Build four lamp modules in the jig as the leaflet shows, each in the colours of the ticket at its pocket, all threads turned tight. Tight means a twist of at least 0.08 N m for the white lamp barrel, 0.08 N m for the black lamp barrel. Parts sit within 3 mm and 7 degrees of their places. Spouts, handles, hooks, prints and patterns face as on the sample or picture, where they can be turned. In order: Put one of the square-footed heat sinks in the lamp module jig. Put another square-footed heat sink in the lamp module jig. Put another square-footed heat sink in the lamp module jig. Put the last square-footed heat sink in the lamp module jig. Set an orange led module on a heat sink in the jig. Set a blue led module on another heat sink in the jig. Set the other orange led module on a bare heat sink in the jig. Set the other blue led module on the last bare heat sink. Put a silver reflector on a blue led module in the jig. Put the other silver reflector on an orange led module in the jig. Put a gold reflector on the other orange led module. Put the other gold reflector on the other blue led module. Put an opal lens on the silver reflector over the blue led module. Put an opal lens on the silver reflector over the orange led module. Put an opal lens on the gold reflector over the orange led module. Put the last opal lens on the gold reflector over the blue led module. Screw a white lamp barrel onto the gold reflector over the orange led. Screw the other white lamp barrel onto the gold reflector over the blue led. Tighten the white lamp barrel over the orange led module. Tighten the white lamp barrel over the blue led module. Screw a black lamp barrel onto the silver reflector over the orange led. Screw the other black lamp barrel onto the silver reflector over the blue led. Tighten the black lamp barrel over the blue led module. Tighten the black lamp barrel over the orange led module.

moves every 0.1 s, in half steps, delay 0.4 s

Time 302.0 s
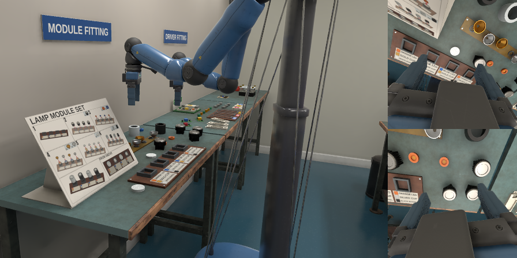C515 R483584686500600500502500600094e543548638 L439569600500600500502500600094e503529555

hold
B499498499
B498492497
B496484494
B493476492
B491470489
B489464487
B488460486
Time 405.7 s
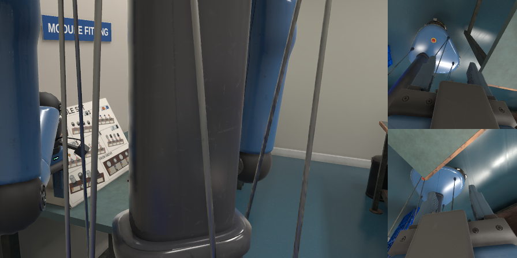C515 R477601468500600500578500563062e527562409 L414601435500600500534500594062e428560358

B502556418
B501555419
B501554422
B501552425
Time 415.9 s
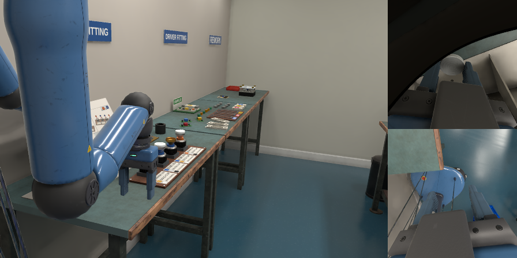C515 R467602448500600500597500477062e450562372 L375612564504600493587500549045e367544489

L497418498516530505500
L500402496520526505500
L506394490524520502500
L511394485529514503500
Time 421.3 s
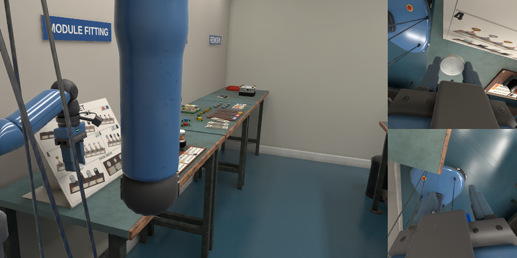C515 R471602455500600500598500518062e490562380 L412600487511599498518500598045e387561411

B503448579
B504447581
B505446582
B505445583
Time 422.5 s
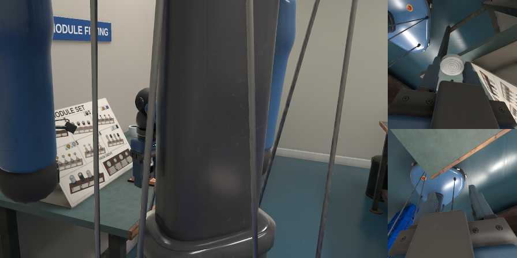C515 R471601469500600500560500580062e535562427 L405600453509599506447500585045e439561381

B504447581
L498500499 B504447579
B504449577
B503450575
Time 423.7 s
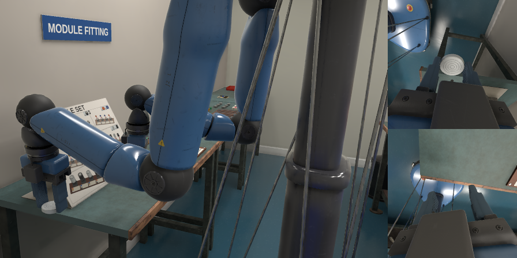C515 R461601480500600500493500600062e538562489 L422600424503599510404500530045e494561391

B501471544
B501474540
B500476536
B500479531
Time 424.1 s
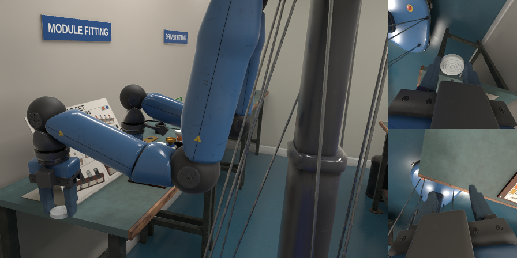C515 R458602481500600500476500597062e532562503 L429600420502599511401500513045e505561399

B500483526
B501486521
B501489516
B500492512
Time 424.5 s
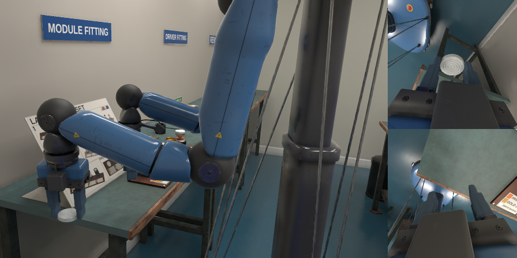C515 R456602482500600500465500594062e527562512 L434600417500599511400500501045e512561406

B500496507
B500498502
B500495500
B499488500
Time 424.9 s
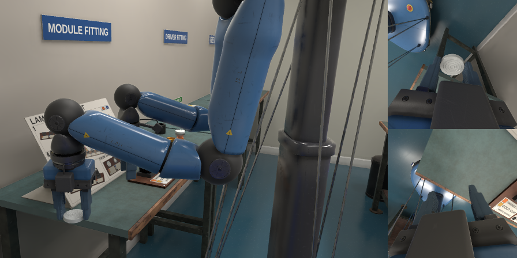C515 R454602482500600500459500591062e524562516 L437600417500599511400500495045e515561409

B499480501
B500473501
B500466501
B499460501
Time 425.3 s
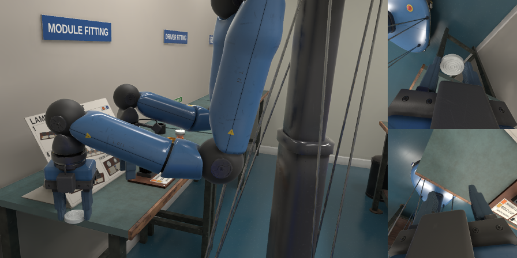C515 R454601483500600500458500591062e524562518 L437601417500599511400500494045e515561411

B499455501
B499451501
B499448501
B499445502
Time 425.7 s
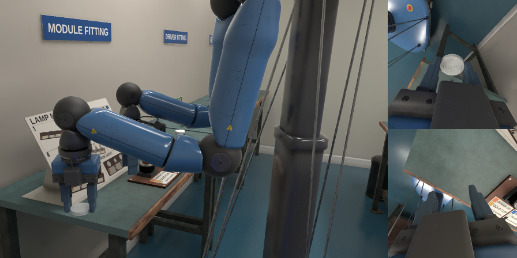C515 R454602495500600500458500591062e524562532 L437600430500599511400500494045e515561426

B499443502
B499441502
B499440501
B499440502
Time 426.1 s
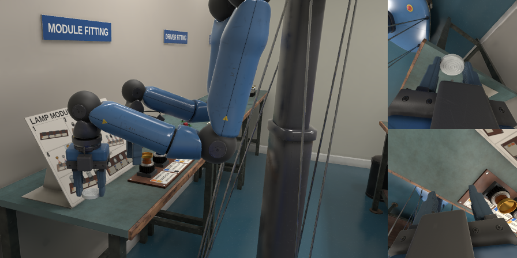C515 R454601517500600500458500591062e523562555 L438600451500599511400500494045e515561448

B499442502
B499445502
B499448501
B500451501
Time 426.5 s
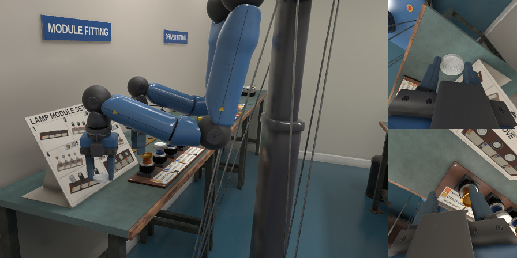C515 R454602543500600500457500590062e523562581 L437600477500599511400500493045e515561475

B500455501
B499461501
B499467501
B500473501
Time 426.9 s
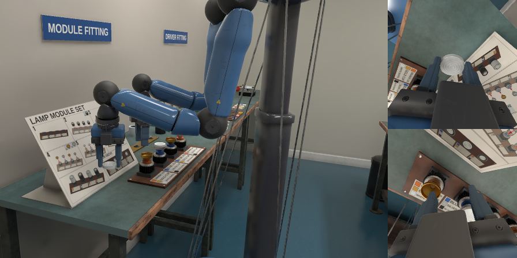C515 R453602567500600500457500590062e522562605 L437600501499599510400500492045e515561498

B500480501
B499488500
B500495500
hold
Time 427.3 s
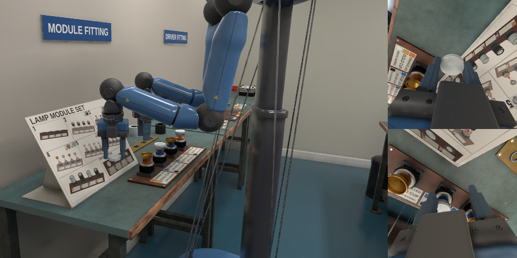C515 R453602584500600499456501590062e522562620 L437600518499599510400500492045e515561513

hold
hold
hold
hold
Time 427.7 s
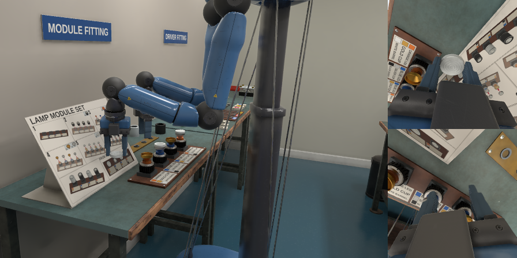C515 R453602588500600499456501590062e521562623 L437600522499599510400500492045e515561516

hold
hold
hold
R491502508 L506500506500504500500
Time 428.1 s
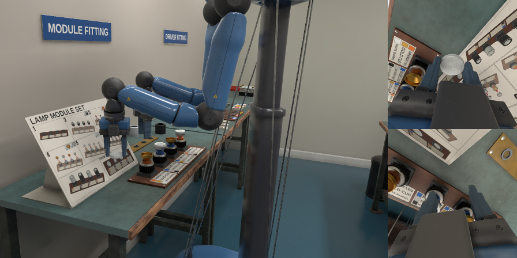C515 R452602587500600500456500590062e521562623 L437600521499599511400500492045e515561516

R477504524498498503500 L515500518500512500500
R456508544497496505500 L528500535500520500500
R437512561498496508500 L541500549500528500500
R422514566497496510500 L548500560500532500500
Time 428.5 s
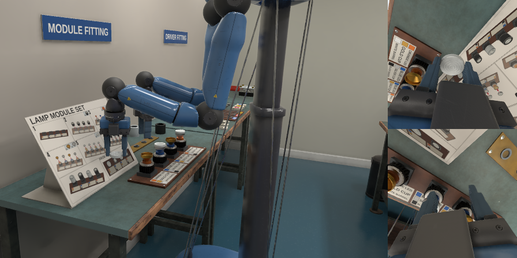C515 R452602588500600500456500590062e521562623 L437600522499599511400500492045e515561516

R414516564496496511500 L554502566500534500500
R405518551496496511500 L554502566501534498500
R399518538496496511500 L552500562501534498500
R394518527496498511500 L545500554503534499500
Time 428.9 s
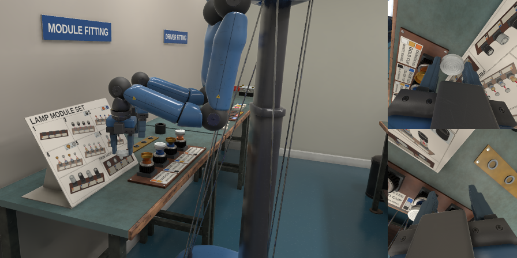C515 R441604598496600497454500589062e517562622 L444601530501599510400500510045e522562517

R392518514495500509500 L535502543502532501500
R392514491496502507500 L522500529500524500500
R397512470 L513500517501514498500
R406514459501502503500 L507500508501506498500
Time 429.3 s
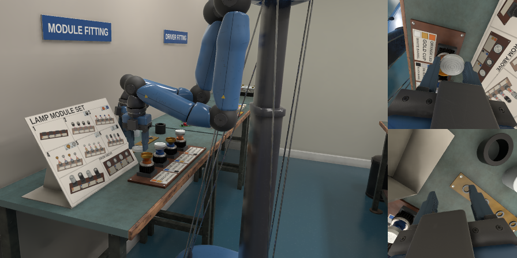C515 R420608609488599493451500587062e504560622 L456601544504600509406500535045e528562516

R416520461501504503500
R440536479501506503500
R465548496500506500500
R487542502
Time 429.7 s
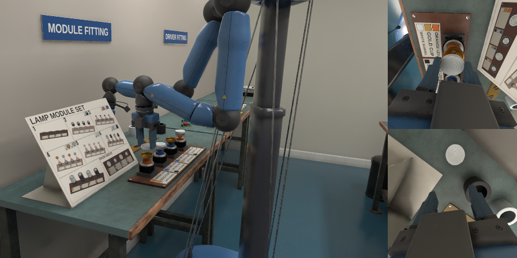C515 R398612606485598491452501588062e483553619 L460601550505599509413500549045e529562516

R496528502500502500500
R500514500
hold
hold
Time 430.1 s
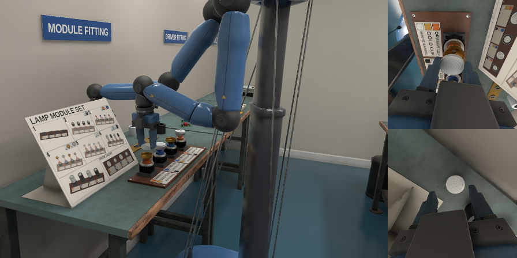C515 R386620603485598492456500590062e473546618 L460601550506599509413500549045e529562516

hold
R499512502 L497512501
R498524503 L496524502
R498528503 L497528501
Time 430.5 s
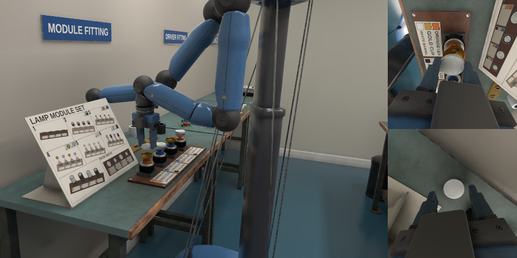C515 R386623603484598492456500590062e472546617 L460601550505599509413500549045e529562516

R497526501 L500526500
R500518500 L500520500
R503510499 L500510500
R500504500
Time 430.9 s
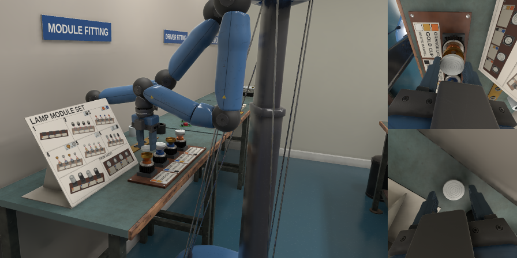C515 R386626603485598492456500590062e470544617 L460604550506599509413500549045e529562516

hold
L500502500
R500498500500502500474 L500502500500500500516
R500500500
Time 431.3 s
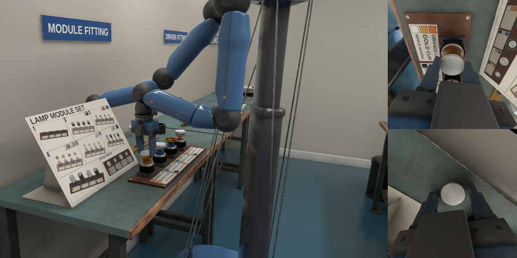C515 R386630603484598492456500590062e469543617 L460608550505599509413500549045e530562516

hold
hold
hold
hold
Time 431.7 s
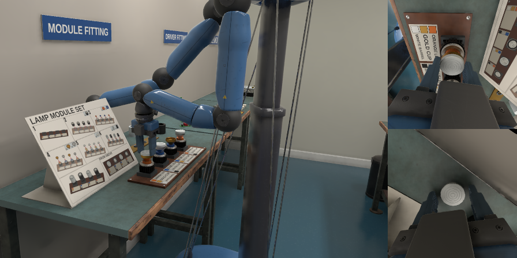C515 R386630603484598492457500590062e469543617 L460608550505599509413500549045e530562516

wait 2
R500486500 L500488500499514502500
R502468501 L501476498499530502500
R508444502500498500500 L502466489498552503500
R518426508 L501460475495574504513
